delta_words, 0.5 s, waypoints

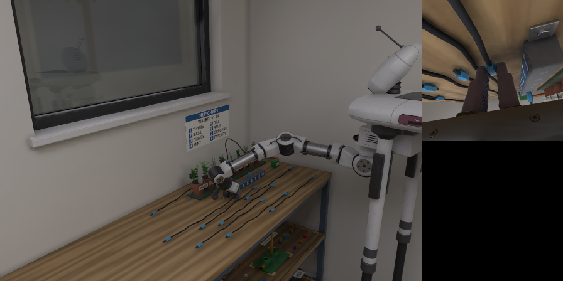R 107 775 1639, 44 71 54, -77 -1 64, 13. Base. Camera 1660, -1 28 96, 100 3 0

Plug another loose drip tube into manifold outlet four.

R right 2 up 28 tipnear 1 cw 2 tipleft 1 close 13
